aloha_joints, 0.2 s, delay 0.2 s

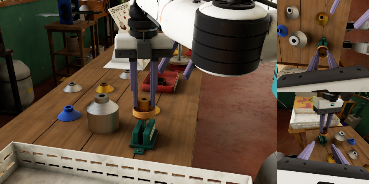R joints 25 46 -22 137 -111 72 -2, 411 -75 150, 39 69 -61, 87 -50 0, 72. L joints 89 18 -82 86 -91 97 164, 484 52 115, 0 0 -100, -99 -11 0, 32. Torso joints 314. Base. Camera 422 683 416, 11 -91 -40, -99 -11 -1
[1.556, 0.318, -1.439, 1.496, -1.594, 1.697, 2.861, 0.25, 0.443, 0.797, -0.388, 2.389, -1.945, 1.257, -0.028, 0.56, 0.314, 0.000, 0.000, 0.000]

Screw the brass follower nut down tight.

[1.557, 0.318, -1.441, 1.495, -1.593, 1.696, 2.561, 0.00, 0.443, 0.797, -0.388, 2.389, -1.945, 1.257, -0.028, 0.56, 0.314, 0.000, 0.000, 0.000]
